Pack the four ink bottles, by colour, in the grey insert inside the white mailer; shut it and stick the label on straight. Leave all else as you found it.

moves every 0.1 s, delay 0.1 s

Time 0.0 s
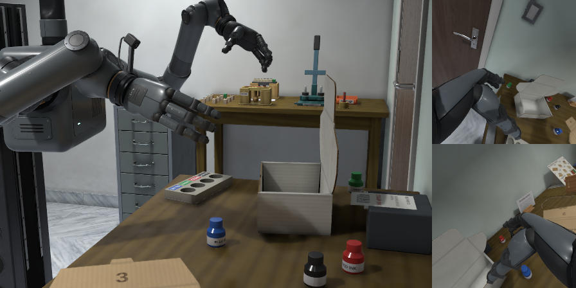C513 R492538477585545526530498405096t517487622i529606624m506607625r482607621e368551456 L521519599492556418403477494096t517513622i529394624m506393625r482393621e457553683

hold
R500498500 L500498500
R500492500e500493500 L500493500e500493500
R500485500e499484500 L500485500e499485500
R500479500e500479500 L499479500e500479500
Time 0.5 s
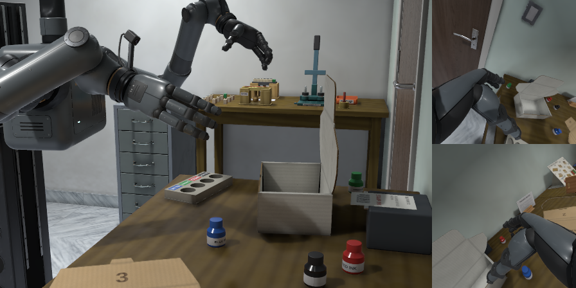C513 R492536477585545526530498405096t517487622i529606624m506607625r482607621e368550456 L521516599492556418403477494096t517513622i529394624m506393625r482393621e458552683

R499475500e502478499 L499475500e502476500
R500475500e502479499 L500475500e502477500
R500478500e501479499 L500477500e501478500
R500481500e500480500 L500481500e500481500
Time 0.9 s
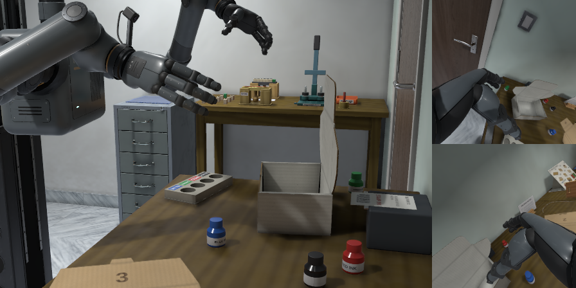C513 R492525477585545526530498405096t517487622i529606624m506607625r482607621e369541455 L521506599492556418403477494096t517513622i529394624m506393625r482393621e458542683

R500482500e500481500 L500482500e500482500
R500481500e500482500 L500481500e500482500
R500481500e500482501 L500482500e500482500
R500481500e500481500 L500481500e499481500
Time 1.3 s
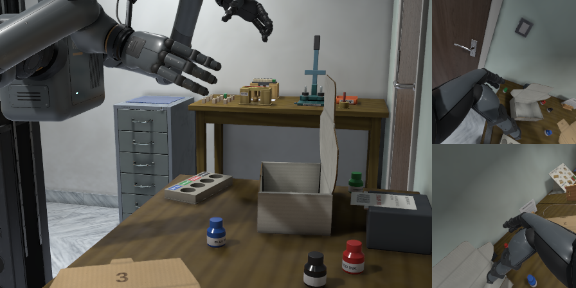C513 R492517477585545526530498405096t517487622i529606624m506607625r482607621e369532455 L521497599492556418403477494096t517513622i529394624m506393625r482393621e458533683

R500481501e499480500 L500480500e500480500
R499482500e499480501 L500481500e499481500
R499485500e497482502 L500486500e497484501
R500492500e498488502 L500493500e497490501
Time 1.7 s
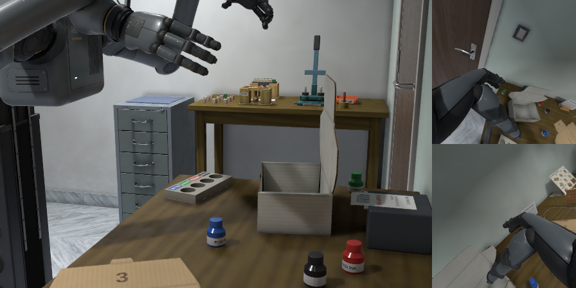C513 R492508477585545526530498405096t517487622i529606624m506607625r482607621e369523455 L521489599492556418403477494096t517513622i529394624m506393625r482393621e458525683

hold
L500500500
hold
hold
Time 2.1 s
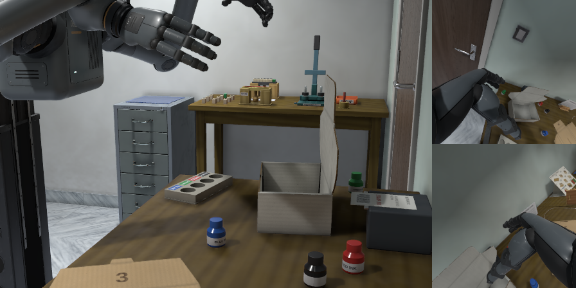C513 R492508477585545526530498405096t517487622i529606624m506607625r482607621e368520456 L521488599492556418403477494096t517513622i529394624m506393625r482393621e457522683

hold
hold
Lr501511502
Lr504542495
Lr505563468
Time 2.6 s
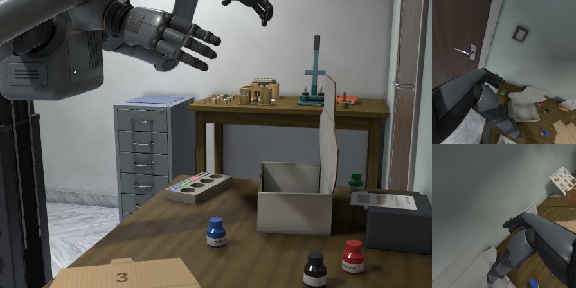C513 R492507477585545526530498405096t517487622i529606624m506607625r482607621e368520456 L521488599492556418403477494096t517513622i529394624m506393625r483401622e457522683

Lr503550450
Lr501522458
hold
Lr500501493
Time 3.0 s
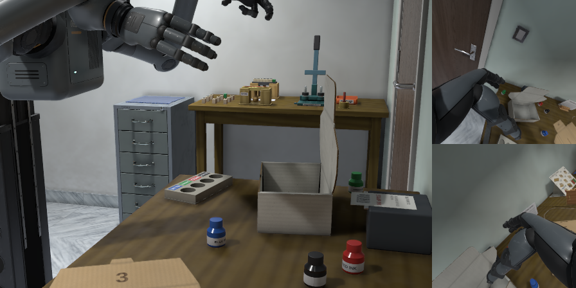C513 R492507477585545526530498405096t517487622i529606624m506607625r482607621e368520456 L521488599492556418403477494096t517513622i529394624m506393625r487461573e457522683

Lr500499495
hold
Rr501490501
Rr504458495
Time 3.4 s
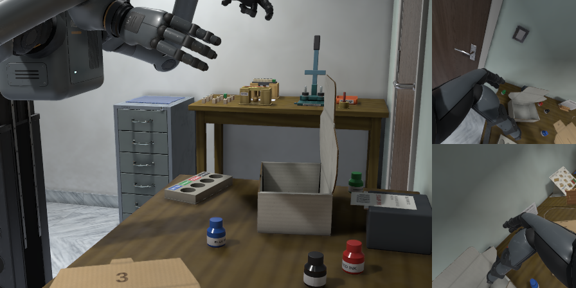C513 R492507477585545526530498405096t517487622i529606624m506607625r482606621e368520456 L521488599492556418403477494096t517513622i529394624m506393625r487460567e457522683

Rr505437468
Rr503450449
Rr501479455
hold
